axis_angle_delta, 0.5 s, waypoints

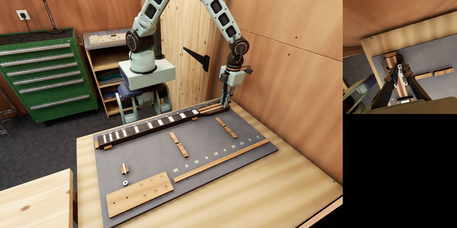R 386 295 61, 1 0 -100, 100 -6 1, 13. Base. Camera 879 -261 561, -69 35 -64, 46 89 -1

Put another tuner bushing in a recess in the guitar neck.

position: 0.0 0.0 -0.4; rotation: -0.48 -0.09 -0.87 0.3; gripper: 0.0
base: 0.0 0.0 0.0
